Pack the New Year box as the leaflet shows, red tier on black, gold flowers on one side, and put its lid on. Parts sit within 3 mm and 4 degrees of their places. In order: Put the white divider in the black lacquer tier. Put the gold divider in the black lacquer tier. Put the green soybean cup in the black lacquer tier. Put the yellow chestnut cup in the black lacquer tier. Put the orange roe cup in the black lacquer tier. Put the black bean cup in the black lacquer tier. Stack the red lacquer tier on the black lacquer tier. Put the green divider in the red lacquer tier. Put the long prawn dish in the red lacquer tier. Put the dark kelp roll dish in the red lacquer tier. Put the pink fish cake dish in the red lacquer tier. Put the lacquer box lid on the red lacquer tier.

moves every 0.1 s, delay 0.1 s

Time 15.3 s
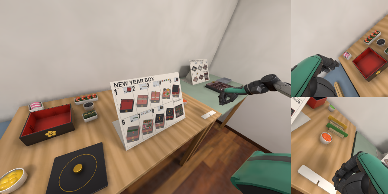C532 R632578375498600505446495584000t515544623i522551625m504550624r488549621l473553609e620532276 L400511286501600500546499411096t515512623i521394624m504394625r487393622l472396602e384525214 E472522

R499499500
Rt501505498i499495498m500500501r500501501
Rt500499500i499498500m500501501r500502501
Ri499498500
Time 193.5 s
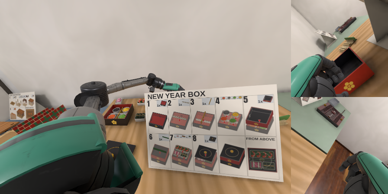C528 R591531258500600498598499481041t515508624i515585626m506544574r490540566l479539560e579486179 L546585382539592492413540528028t515475624i521432625m504432625r488431622l473429609e447537341 E556523

L520500497499505497500e521508504
Le510503502
L501500500
hold
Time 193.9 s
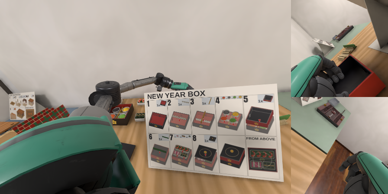C528 R591530258500600498598499481041t515508624i515585626m506544574r490540566l479539560e579486179 L556585380542590486417544535028t515475624i521432625m504432625r488431622l473429609e457539343 E556523

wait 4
L499500500
hold
hold
hold
L499507500499499499500
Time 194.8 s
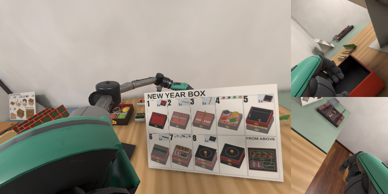C528 R591530258500600498598499481041t515508624i515585626m506544574r490540566l479539560e579486179 L555585380542590486417544535028t515475624i521432625m504432625r488431622l473429609e457539343 E556523

L497514500
L497522500e499513499
L498524500t500498500i500502500m500503500r500503500l500503500e500516499
L499523499499500500500t500497500i500501500m500501500
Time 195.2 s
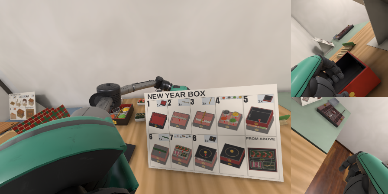C528 R591530258500600498598499481041t515508624i515585626m506544574r490540566l479539560e579486179 L555592380543589486417545534027t515474624i521432625m504432625r488432622l473429609e457544343 E556523

L500517500t501490498i500505499m500503499
L501508500t500499500i500501500m500501500
Lt500494498i500504499m500503499
Lt499504501i500499500m500500501
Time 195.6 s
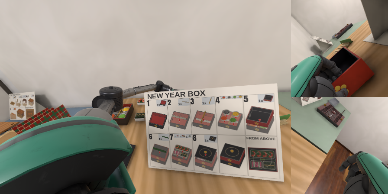C528 R591530258500600498598499481041t515508624i515585626m506544574r490540566l479539560e579486179 L555597380543589485417545533017t515468623i521436625m504435625r488434622l472432609e457546343 E556523

Lt500498500i500501500m500501500r500505500l500505500
Lt500503502i500499501m500501501r500502500l500502500
Lt500498501i500503501m500505500r500505500l500505500
Lt500497501i500504501m500505500r500505500l500505500
Lt500495500i500505500m500506500
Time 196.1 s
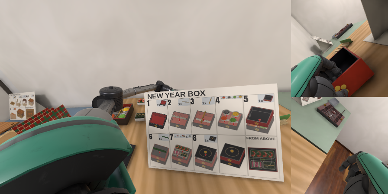C528 R591530258500600498598499481041t515508624i515585626m506544574r490540566l479539560e579486179 L555597380543589485417545533018t515469624i521436626m504437626r488437622l472435609e457546343 E556523

Lt500495500i500507500m500505500r500505500l500505500
Lt500494500i500507500m500505500r500505500l500505500
Lt500500499i500507500m500506500r500505500l500505500
Lt500500499i500502499m500506500r500505500l500505500
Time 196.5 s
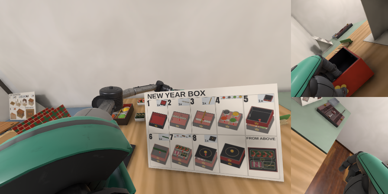C528 R591530258500600498598499481041t515508624i515585626m506544574r490540566l479539560e579486179 L555597380543589485417545533007t515465625i521442626m504444626r488444622l472442609e457546343 E556523

Lt501487496i499509496m500502498r500505500l500505500
Lt502473491i499514494m500503497
Lt504464484i499518492m500506495
Lr501505497l501502499
